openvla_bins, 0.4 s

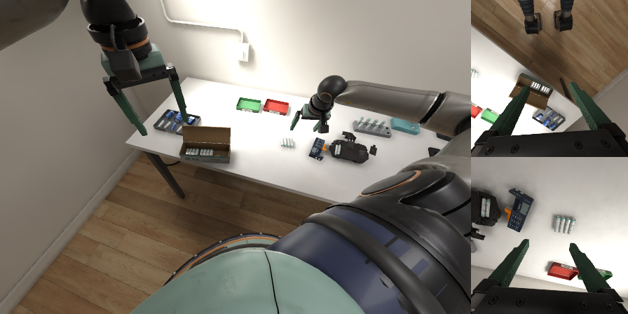R 277 -117 647, 8 29 95, -99 -6 10, 80. L -156 -75 348, 0 58 81, -89 37 -27, 80. Camera 574, 0 -58 -81

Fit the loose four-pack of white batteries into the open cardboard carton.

107 142 153 142 122 129 255 128 128 128 128 128 128 255
